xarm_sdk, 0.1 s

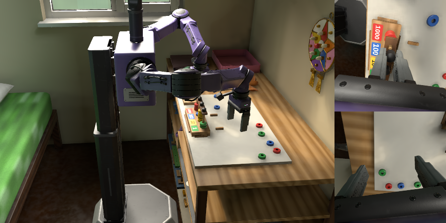R 467 -263 189, 0 1 -100, -31 95 1, 94. L 357 111 169, 0 1 -100, 100 3 0, 19. Base. Camera 101 -1481 920, 5 88 -48, 100 -6 0
right.set_servo_cartesian([467.3, -263.5, 189.2, 179.6, 0.2, -162.1])
right.set_gripper_position(850)
left.set_servo_cartesian([357.4, 110.6, 168.7, -179.9, -0.4, 91.5])
left.set_gripper_position(169)
base.move(0.0, 0.0, 0.0)

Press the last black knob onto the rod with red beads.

right.set_servo_cartesian([476.1, -285.2, 182.0, 179.6, 0.2, -161.1])
left.set_servo_cartesian([357.8, 111.7, 167.7, -179.7, 0.0, 91.5])
left.set_gripper_position(0)
